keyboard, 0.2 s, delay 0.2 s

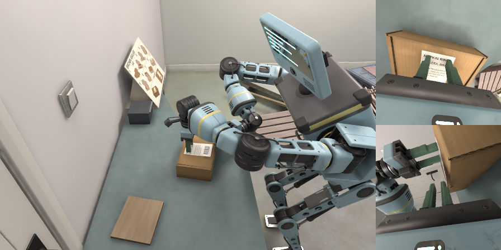R 107 767 830, -83 6 -55, 8 100 -2, 13. L -11 781 826, 1 100 0, 19 0 98, 36. Base. Camera 864, -1 63 78, 100 2 0

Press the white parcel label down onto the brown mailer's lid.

R> a5 r9 w39 q2 L> d1 r8
